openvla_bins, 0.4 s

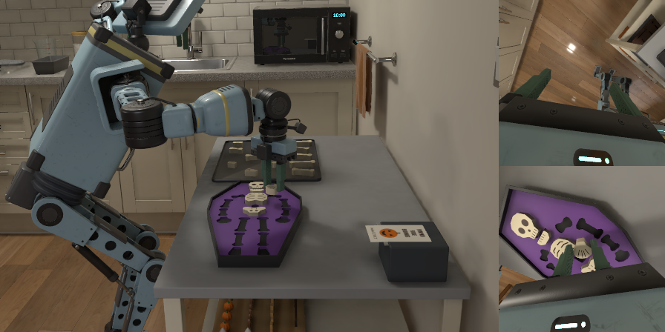R 62 47 1423, 3 95 32, 73 20 -65, 33. L -268 -486 2273, 3 95 31, 32 28 -91, 110. Base. Camera 555, -3 -95 -31

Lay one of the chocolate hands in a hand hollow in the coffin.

138 151 68 126 59 106 67 128 128 128 128 128 128 255 128 128 128
